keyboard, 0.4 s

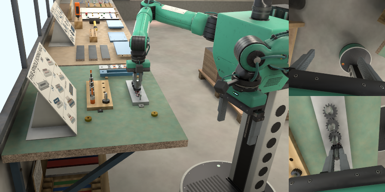R -12 603 1312, 0 100 1, 98 0 18, 13. L 259 417 648, 0 100 0, -42 0 91, 110. Base. Camera 675, 2 46 89, 100 -4 0

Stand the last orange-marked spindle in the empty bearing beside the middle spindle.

R> d1 f13 x13
